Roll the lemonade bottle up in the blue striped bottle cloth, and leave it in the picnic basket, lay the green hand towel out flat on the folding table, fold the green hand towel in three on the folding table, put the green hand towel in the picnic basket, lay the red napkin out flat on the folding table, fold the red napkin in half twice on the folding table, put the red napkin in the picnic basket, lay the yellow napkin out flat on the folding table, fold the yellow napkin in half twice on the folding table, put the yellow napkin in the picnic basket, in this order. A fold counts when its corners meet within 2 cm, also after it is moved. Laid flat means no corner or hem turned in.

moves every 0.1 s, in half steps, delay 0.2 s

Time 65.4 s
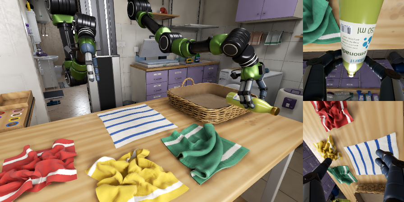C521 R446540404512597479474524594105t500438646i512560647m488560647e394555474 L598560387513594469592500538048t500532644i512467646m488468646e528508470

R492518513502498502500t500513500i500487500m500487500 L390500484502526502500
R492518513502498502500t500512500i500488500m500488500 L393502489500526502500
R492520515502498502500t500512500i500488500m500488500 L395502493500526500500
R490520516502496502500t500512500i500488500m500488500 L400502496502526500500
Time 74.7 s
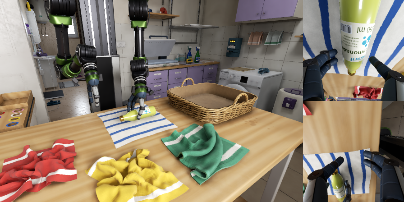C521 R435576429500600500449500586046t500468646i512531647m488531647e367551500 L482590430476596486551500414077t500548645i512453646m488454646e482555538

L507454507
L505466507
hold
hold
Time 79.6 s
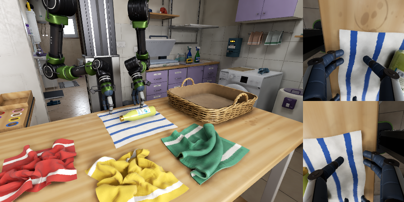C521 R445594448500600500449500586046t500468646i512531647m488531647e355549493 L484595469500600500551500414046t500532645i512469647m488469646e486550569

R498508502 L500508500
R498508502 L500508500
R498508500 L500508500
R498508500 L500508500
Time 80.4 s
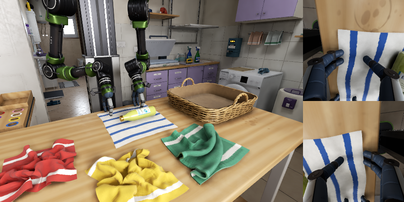C521 R445597448500600500449500586046t500468646i512531647m488531647e355549493 L484597469500600499551500414046t500532645i512469646m488469646e486550569

L500498500m500498501
hold
hold
hold
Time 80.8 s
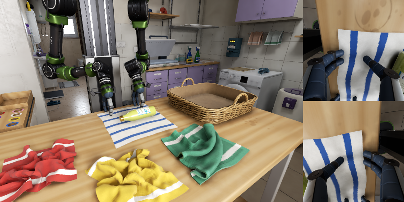C521 R445597448500600499449501586046t500468645i512531647m488531647e355549493 L484597469500600500551500414046t500532645i512469646m488469646e486550569

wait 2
R500502502t500499500 L500504502
R500504502 L500506500
L500508502
Lm500498500
L500506500
R500506500
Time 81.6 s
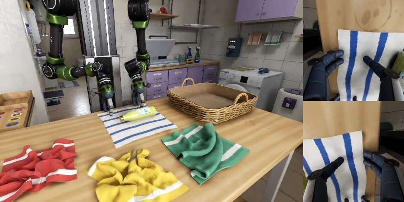C521 R445597448500600499449501586046t500468645i512531647m488531646e355549493 L484597469500600500551500414046t500532645i512469646m488469647e486550569

L500504500
Ri500501500m500501500
Lm500498501
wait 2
Rt500504500i500496500m500496500 Lt500495500i500504501m500504501
R500504498 L502506498i500504500m500504500
R501504496t500504500 L503506495t500495500i500505500m500505500
R503506493t500505500i500495500m500496500 L505506493t500495500i500505500m500505500
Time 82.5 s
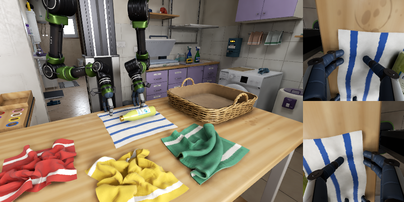C521 R445597448500600499449501586044t500469645i512530646m488530646e355549493 L484597469500600500551500414043t500530646i512470647m488470647e486550569

R503506493m500496500 L505504493t500495500m500505500
R503506493t500504500i500496500m500496500 L505504493t500495500i500504500m500505500
R503506493t500504500i500496500m500496500 L505504493t500495500i500505500m500505500
R503506493t500504500i500496500m500496500 L505504493t500495500m500504500
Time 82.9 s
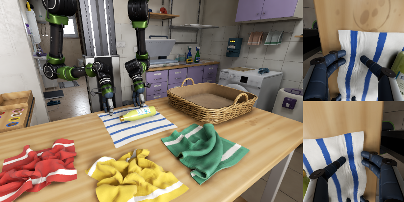C521 R445597447500600499449501586036t500473645i512526646m488526646e356549493 L485597468500600500551500414033t500525646i512474646m488475646e486550568

R503504493t500504500i500496500m500496500 L505506493t500495500i500504500m500504500
R503506493t500504500i500496500m500496500 L505504493t500495500i500504500m500504500
R503506493i500496500m500496500 L505504493t500495500i500504500m500504500
R503506493t500503501i500496501m500496501 L505504493t500495500i500504501m500504501
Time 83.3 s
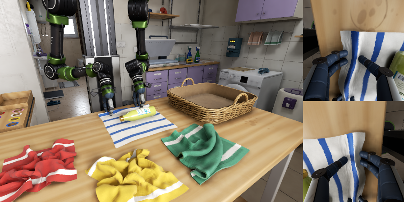C521 R446597446500600499449501586027t500478645i512522646m488522646e357549493 L485597467500600499551499414023t500520645i512479646m488479646e485550568

R503506493t500503501i500496501m500496501 L505506493t500495500i500504501m500504501
R505506493t500503501i500496500m500496500 L505506493t500495500i500504500m500504500
R505506491t500504501i500494500m500494500 L505506493t500495500i500505500m500505500
R505506491t500505500i500494500m500494500 L505506493t500495500i500505500m500505500
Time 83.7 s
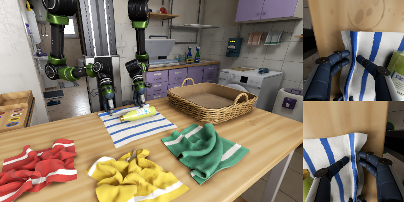C521 R447597446500600499449501586020t500482645i512519647m488519647e358550493 L486597466500600499551499414014t500514646i512483647m488484647e485551567

R503506493t500504500i500495500m500495500 L505504493t500495500i500504500m500505500
R501506496t500504500i500494500m500494500 L503506495t500495500i500504500m500505500
Rt500504501i500494500m500494500 Lt500495500i500504500m500504500
Rt500504501i500495500m500495500 Lt500495500i500504500m500504500
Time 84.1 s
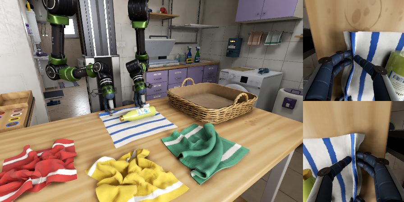C521 R447597444500600499449501586008t500487645i512513647m488513647e359550493 L487597464500600499551499414003t500509645i512488646m488489646e484551566

Rt500504501i500494500m500494500 Lt500495500i500504500m500504500
Rt500499500i500494500m500494500 Lt500500499i500505500m500505500
R498506502t500499500i500494500m500494500 Lm500506500
Ri500493499m500493499 L500506502t500500499i500506499m500502499
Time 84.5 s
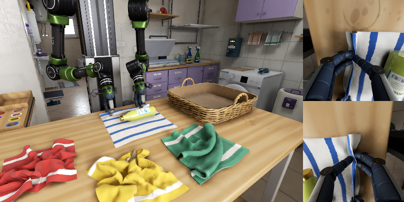C521 R448597444500600499449501586000t500491646i512507647m488507647e360550493 L487597464500600499551499414000t500506646i512490647m488492647e484551565

Rt500511496i500493496m500493496 Li500506500
R500506498t500522489i500485491m500485491 L502504500t500499500i500506500
Rt500531481i500478486m500478486 Lt500494497i500504498m500505498
Rt500530482 Lt500485492i500511494m500513495
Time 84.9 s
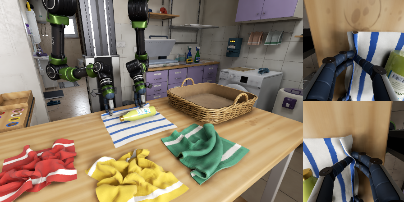C521 R448597444500600499449501586000t500490646i512503647m488504647e360550493 L487597464500600499551499414000t500509646i512494647m488493647e484551565

Lt500477486i500517490m500519491
Lt500476487m500519491
Lt500477487i500518491
hold
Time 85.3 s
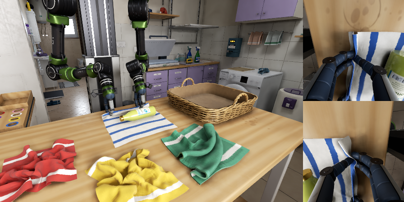C521 R448597444500600499449501586000t500492645i512503646m488503646e360550493 L487597464500600499551499414000t500507645i512494646m488495646e484551565

R498500500 L502500502
R500488498 L502488500
R503474495 L503476495
R507464491 L505464493
R508462488 L506460489502498500500
R508462488502500502500 L506460489
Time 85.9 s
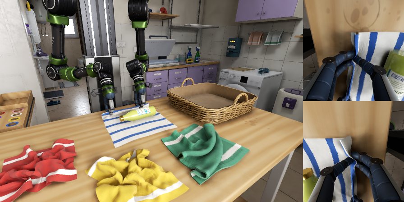C521 R448596444500600500449500586000t500492644i512503646m488503646e360551493 L487596464500600499551500414000t500507645i512495646m488496646e484551565

R510462486 L508462487504500499500
R509464482505500503500 L510464484504500501500
R511464480507500505500 L511466482507500503500
R514466477509500505500 L513468480509500505500
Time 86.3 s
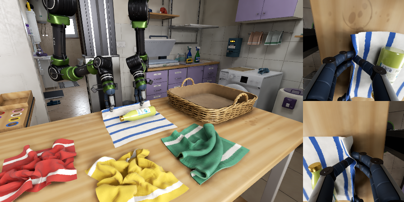C521 R450590442500600500449500586000t500493644i512503646m488503646e364552492 L488590462500600500551500414000t500507645i512495646m488496646e483552561

R516468475509500505500 L514468477509500505500
R516470473509500505500 L516470475509500507500
R515472471509500507500 L516472475509500507500
R517476471509500507500 L516476473511500506500
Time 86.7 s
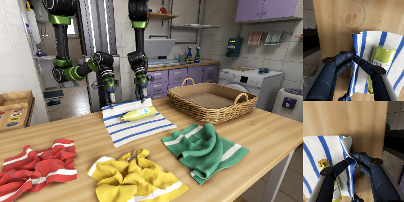C521 R452585438497600504449495586000t500493644i512503646m488503646e371553490 L490585459498600504551505414000t500507645i512495646m488496646e482554554

R517478469511500506500 L518478473511500506500
R519480468511500506500 L517480471511500506500
R519482466511500506500 L519482470511500506500
R519484466511500506500 L517484471511500506500
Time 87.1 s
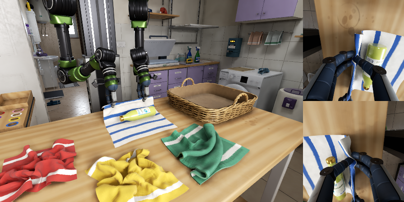C521 R454581434494599510449489585000t500493644i512503646m488503646e380555485 L492581454494599510551512415000t500507645i512495646m488496646e482555544

R518486465511500506500 L519486470511500506500
R520490464511500506500 L517490469511500506500
R520494464512500508500 L519494468511500506500
R520498464512500508500 L519498468511500506500
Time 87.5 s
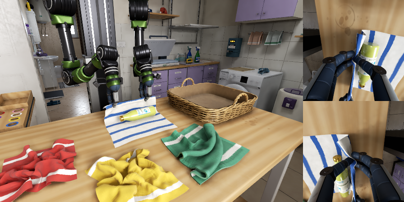C521 R457578428491598516450481584000t500493644i512503646m488503646e389555480 L495578450491598516550519416000t500507645i512495646m488496646e483555534

R520502464512500508500 L519502468512500508500
R520506464513500508500 L519506468513500508500
R521508466513500508500 L519508468513500508500
R521510466513500508500 L519510470513500506500
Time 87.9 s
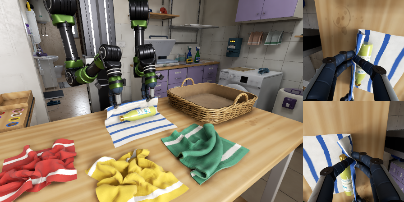C521 R461578423486596522451474583000t500493644i512503646m488503646e398554473 L498578444487597523549526417000t500507645i512495646m488496646e484554525

R519512466511502506500 L519512470511500506500
R519514468511500506500 L518514473511500506500
R517518469509500507500 L516518473511500506500
R515522469509500507500 L516520475511500506500
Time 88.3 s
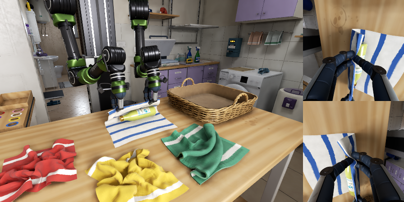C521 R464579417482594530452465581000t500493644i512503646m488503646e404552467 L501579439483594530548534419000t500507645i512495646m488496646e486553516

R514522473509500505500 L514522477509500507500
R509516482 L512516486
L505508493
hold
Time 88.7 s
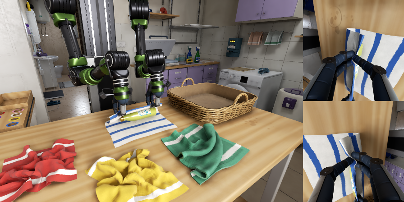C521 R467583412479591535454459579000t500493644i512503646m488503646e409550462 L504583435480591536547541422000t500507645i512495646m488496646e488551510

hold
hold
hold
hold
